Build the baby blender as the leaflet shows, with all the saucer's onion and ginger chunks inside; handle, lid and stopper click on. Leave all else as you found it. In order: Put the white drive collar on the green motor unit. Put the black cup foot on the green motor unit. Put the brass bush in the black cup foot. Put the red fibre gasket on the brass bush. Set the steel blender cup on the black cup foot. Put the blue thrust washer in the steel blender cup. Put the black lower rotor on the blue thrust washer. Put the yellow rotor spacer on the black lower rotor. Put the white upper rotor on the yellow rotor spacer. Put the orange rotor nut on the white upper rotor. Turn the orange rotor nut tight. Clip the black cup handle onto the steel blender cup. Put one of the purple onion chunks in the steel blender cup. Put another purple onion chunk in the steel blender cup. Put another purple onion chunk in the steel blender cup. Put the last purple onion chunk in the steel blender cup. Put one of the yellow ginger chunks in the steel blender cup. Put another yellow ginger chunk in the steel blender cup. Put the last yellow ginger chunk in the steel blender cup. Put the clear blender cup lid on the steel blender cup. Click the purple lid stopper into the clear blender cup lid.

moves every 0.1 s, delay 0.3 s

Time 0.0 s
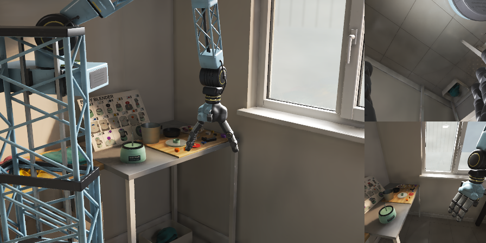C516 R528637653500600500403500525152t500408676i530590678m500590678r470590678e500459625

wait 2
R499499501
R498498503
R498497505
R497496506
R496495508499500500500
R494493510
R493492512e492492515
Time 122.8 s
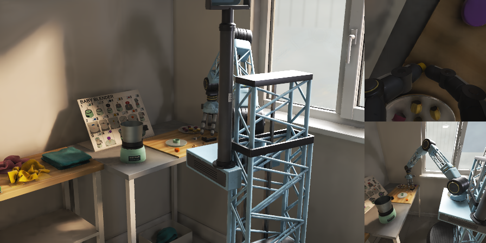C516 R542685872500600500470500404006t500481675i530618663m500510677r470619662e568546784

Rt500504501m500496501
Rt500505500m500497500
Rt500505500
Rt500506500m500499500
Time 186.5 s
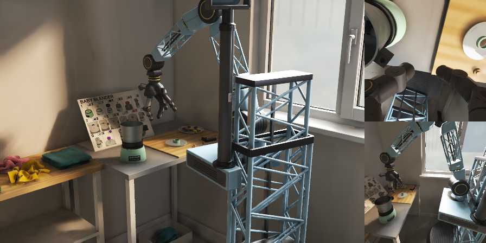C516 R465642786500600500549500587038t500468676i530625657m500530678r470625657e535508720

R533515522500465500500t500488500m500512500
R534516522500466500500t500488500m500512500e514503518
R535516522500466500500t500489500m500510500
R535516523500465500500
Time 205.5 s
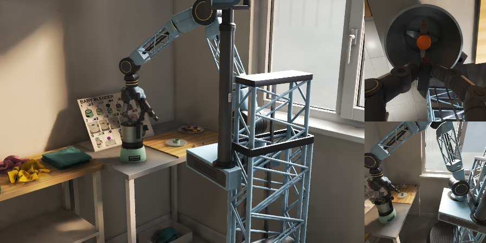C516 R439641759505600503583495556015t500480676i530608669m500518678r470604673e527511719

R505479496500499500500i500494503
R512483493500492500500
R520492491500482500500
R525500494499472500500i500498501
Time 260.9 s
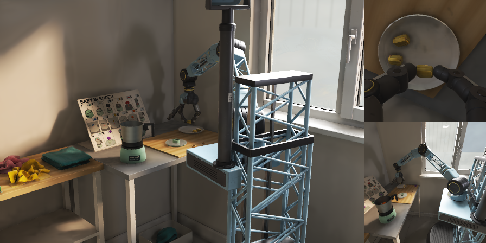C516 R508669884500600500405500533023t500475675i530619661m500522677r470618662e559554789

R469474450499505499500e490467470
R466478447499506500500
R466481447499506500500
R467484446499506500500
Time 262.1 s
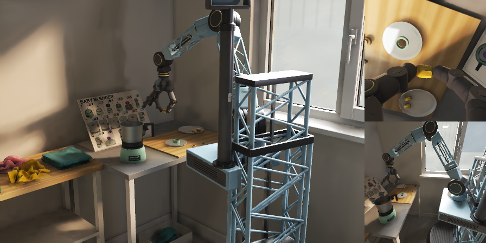C516 R469641822500600500415500552023t500475675i530619662m500522677r470618662e545520751

R465489446499505501500
R466490446499507501500
R466491446500508500500
R465494445500506500500
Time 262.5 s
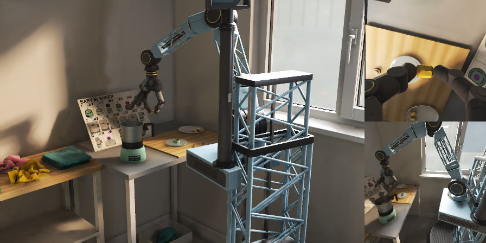C516 R452636796500600500419500559023t500475675i530619662m500522677r470618662e540515740

R465496445499504500500
R470500452e486501493
R475504460499501500500e488502496
R484509474499501501500e490503499
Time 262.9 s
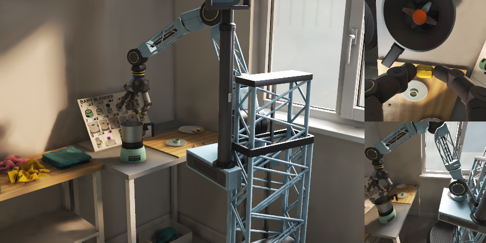C516 R438633773500600501425500566023t500475675i530619662m500522677r470618662e533513732

R492511488500501501500e493503502
R498508497
hold
hold
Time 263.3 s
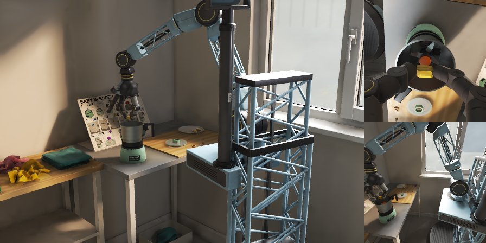C516 R430636760500600500426500568023t500475675i530619662m500522677r470618662e529514731

hold
R500507501
R499513501
R499517501m500499500
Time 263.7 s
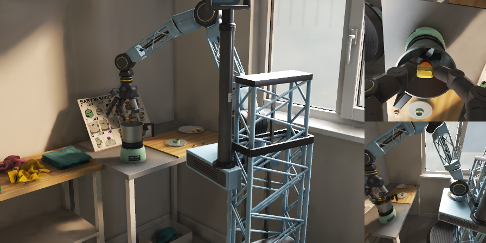C516 R430637760500600500426500568023t500475675i530619662m500522677r470618662e529514731

R500516500t500499500m500501500
R501510500
Rt500498500m500501500
Rm500502500
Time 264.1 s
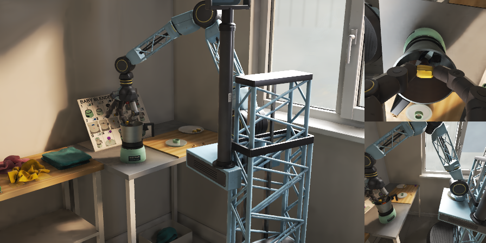C516 R430643760500600500426500568024t500475675i530619662m500522678r470618661e526516733

Rt500497500i500503498m500504500r500503498
Rt500497500i500504497m500504500r500504497
Ri500504496r500505497
hold
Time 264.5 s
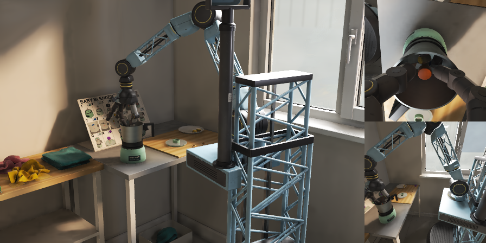C516 R430644761500600500426500568028t500473675i530620661m500524678r470619661e526516734

Ri500503497m500501500r500502498
R500498500
R500492500i500505496
R500485500t500496500i500505496m500503500
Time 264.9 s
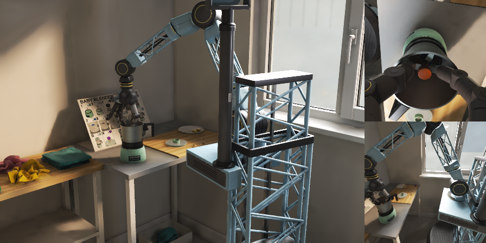C516 R430644761500600500426500568032t500471675i530620661m500527678r470624658e526516733

R500478500500499500500
R502478502500498500500
R508485510500498500500
R515493520
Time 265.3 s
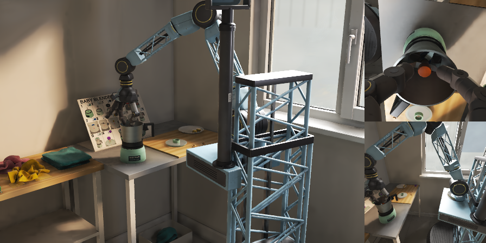C516 R430640761500600500426499568036t500469675i530624658m500529678r470624657e528515731

R524500532499498499500
R532505541499496499500
R537509547500492500500
R539510549500489500500
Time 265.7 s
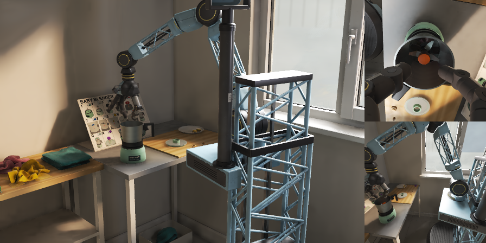C516 R434634766500600500425499566040t500467675i530623658m500530678r470624657e533513732

R539511550500488500500e519504520
R539512551500489500500e518506522
R539512550500490500500e517507521
R539512549501491500500e516508521
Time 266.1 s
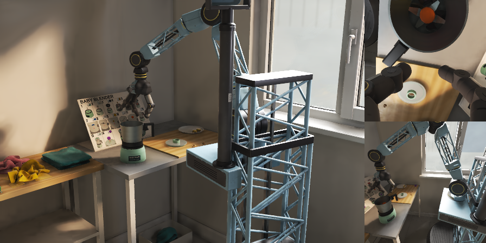C516 R450638786500600500417500555040t500467675i530623658m500530678r470624657e540514738

R539513549501492499500
R539513550500492499500
R538513550500492500500
R538513550501492500500
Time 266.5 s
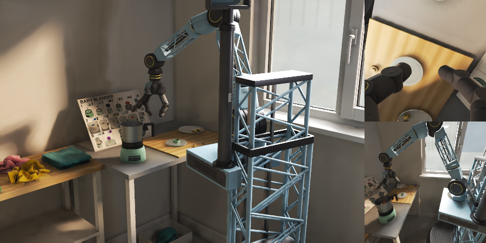C516 R466643808500600500409500542040t500467675i530623658m500530678r470624657e547518748

R538513549501492500500
R538515549500491500500
R539517549500489500500e520521530
R538518549501488500500e521523530
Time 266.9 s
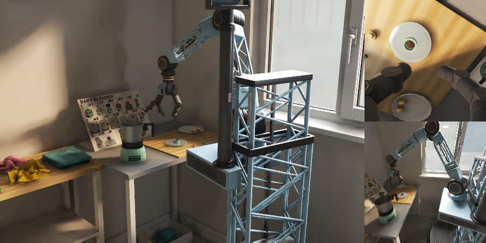C516 R483649829500600500405500531040t500467675i530623658m500530678r470624657e554524759

R537519548501488500500e520524529
R536522547501489500500
R536527546501492499500e506525525
R533531542501495499500e501526524
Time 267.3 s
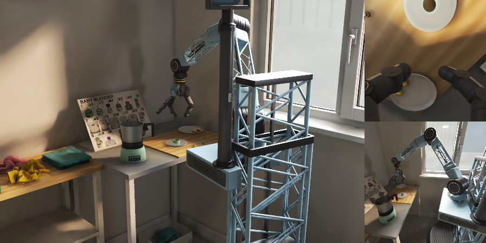C516 R499656850500600499401500515040t500467675i530623658m500530678r470624657e563533772

R524534533501496500500e503526522
R518533523501496500500
R509526511501497500500
R502516503
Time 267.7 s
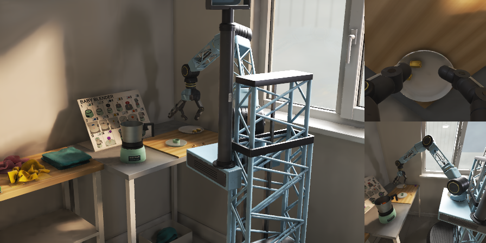C516 R513668869500600499400500504040t500467675i530623658m500530678r470624657e566545783

R500507499
hold
hold
hold
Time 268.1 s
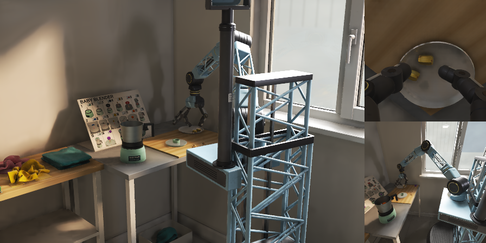C516 R517678874500600499400500501040t500467675i530623658m500530678r470624657e566550787

hold
R498506500500498500500t500501500i500501499m500498500
R496511499500497500500t500505500m500495500
R497514499t500508500m500491500
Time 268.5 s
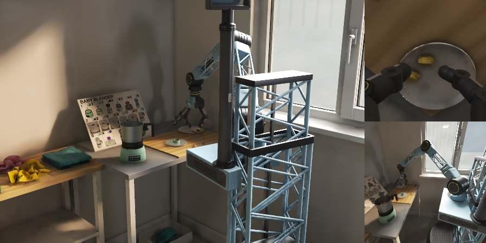C516 R517678873500600500400500500040t500467675i530623658m500530678r470624657e566550787

R499511499t500511500i500502498m500489500
R500507500t500511500m500495500
Rt500502500i500501499m500496499r500498502
Rt500499500i500502498m500499500r500501500
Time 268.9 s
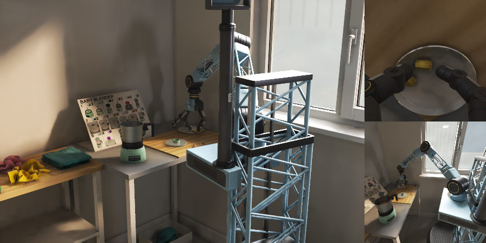C516 R516683873500600500400500498022t500475675i530622659m500521678r470624657e565552788

Rt500498500m500496500
hold
Rt500499500m500496500
Rm500496500
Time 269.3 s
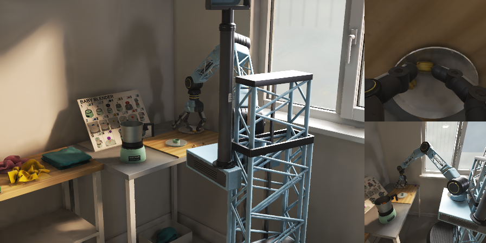C516 R516683873500600500400500498018t500476675i530621660m500518678r470625657e565553789

Rm500496500
Rm500499500
Rt500503500i500502498m500497499r500498501
Rt500504499i500499501m500496498r500495505
Rt500505499i500496503m500495498r500493506
R497500501i500496503r500492506
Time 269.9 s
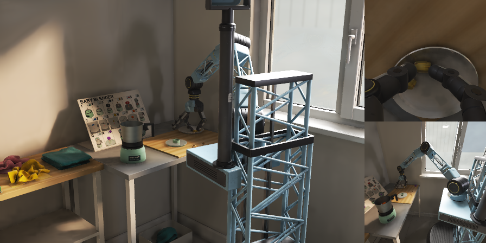C516 R516683873500600500400500498015t500476676i530621661m500514678r470624658e565553789

R494500503i500496503r500492506
R492501503i500494504r500492506
R492501503i500496503r500495503
R495499502t500501500i500499500m500499500r500501499
Rt500499500i500504497m500501500r500505497
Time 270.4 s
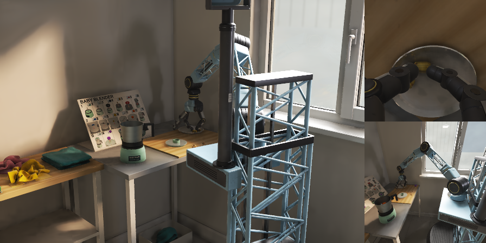C516 R514683874500600500400500498010t500478675i530615665m500511676r470614666e564553789

R501499500i500504497
Rt500498500m500502500
R500499500t500498500m500503500r500500499
Rt500494500i500504497m500510501r500504496
